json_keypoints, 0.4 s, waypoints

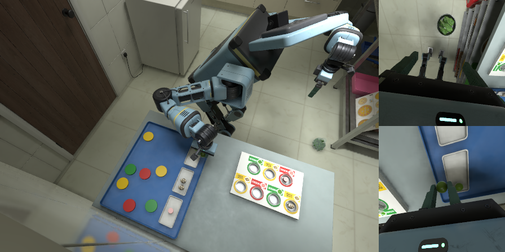R 107 -560 84, 0 0 -100, -99 -15 0, 27. L 431 -23 254, 0 0 -100, 0 -100 0, 110. Base. Camera 248 -914 1009, -27 43 -86, 85 52 0
{"right": {"points": [107.8, -559.7, 204.1, 130.3, -556.3, 84.0, 84.3, -563.4, 84.2]}, "left": {"points": [431.1, -22.8, 374.4, 431.2, -87.8, 254.4, 431.1, 42.2, 254.4]}, "base": [0.0, 0.0, 0.000]}

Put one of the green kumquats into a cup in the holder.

{"right": {"points": [270.3, -562.6, 218.2, 291.5, -559.2, 98.1, 247.7, -566.0, 98.3]}, "left": {"points": [431.3, -22.9, 374.3, 431.3, -88.0, 254.3, 431.3, 42.0, 254.2]}}
